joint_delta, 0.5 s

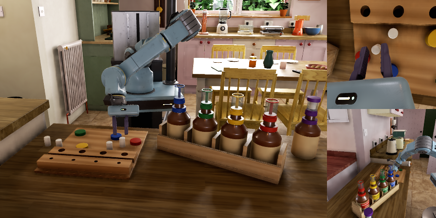R joints -32 63 -65 122 100 66 59, 585 -103 67, 56 -1 -83, -2 -100 1, 26. Torso joints 469. Base. Camera 1453 -63 464, -93 13 -35, 13 99 1

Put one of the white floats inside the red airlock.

R498517512500519499497492 B500500500
